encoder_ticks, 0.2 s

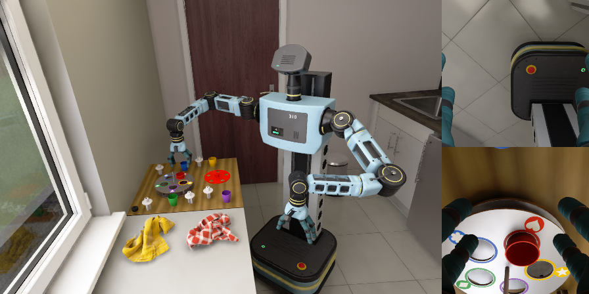R joints 77 100 -86 108 89 -80 -113, 356 -494 799, 1 0 -100, -53 85 0, 71, tips 19 -44 131, 19 43 131, -19 44 131, -19 -44 131. L joints 42 53 -60 119 -118 93 -33, 390 197 719, 0 0 -100, 0 -100 0, 112, tips 19 66 131, 19 -66 131, -19 -66 131, -19 66 131. Torso joints 574. Base. Camera 1186 568 1493, -67 -61 -42, -65 76 -8
2929,3184,1064,3280,3063,1132,757,71,19,-44,131,19,43,131,-19,44,131,-19,-44,131,2527,2654,1365,3401,701,3108,1677,112,19,66,131,19,-66,131,-19,-66,131,-19,66,131,574,0,0,2048

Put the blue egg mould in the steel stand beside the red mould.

2974,3231,1015,3269,3063,1129,977,71,19,-44,131,19,44,131,-19,45,131,-19,-44,131,2524,2653,1362,3397,696,3104,1676,112,19,66,131,19,-66,131,-19,-66,131,-19,66,131,577,0,0,2048
